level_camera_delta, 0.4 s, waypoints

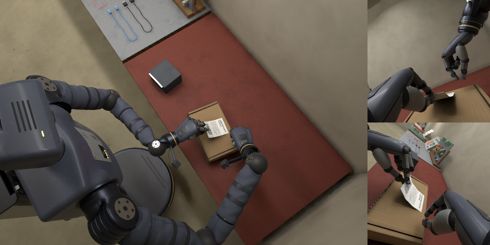R 169 994 252, -4 98 17, -21 -17 96, 0, tips 15 38 125, 16 56 126, 6 44 74, -10 40 66, -21 39 60. L 57 991 292, 71 65 25, -50 73 -47, 0, tips 15 -40 124, 18 -49 125, 6 -45 63, -11 -43 56, -22 -41 51. Base. Camera 1115, -4 95 31, 100 4 0

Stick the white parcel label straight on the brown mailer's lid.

R471508536500502500500t500500500i500500500m500500500r500500500l500500500 L494528497500500500500t505482493i502516493m500500500r500500500l500500500 B500500500
